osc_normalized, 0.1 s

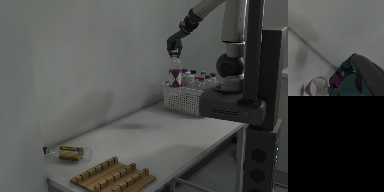R 404 -198 1140, 0 -3 -100, 100 -7 1, 12, tips 15 27 125, 15 62 126, 7 44 68, -10 41 61, -22 40 55. Base. Camera -303 1418 1453, 46 -84 -29, -88 -48 -2

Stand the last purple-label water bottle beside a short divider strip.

[0.059, -0.103, 0.077, -0.005, 0.000, -0.076, 1.00, 0.000, 0.000, 0.000, 0.000, 0.000, 0.000, 0.000, 0.000, 0.000, 0.000, 0.000, 0.000, 0.000, 0.000, 0.000, 0.000, 0.000, 0.000]
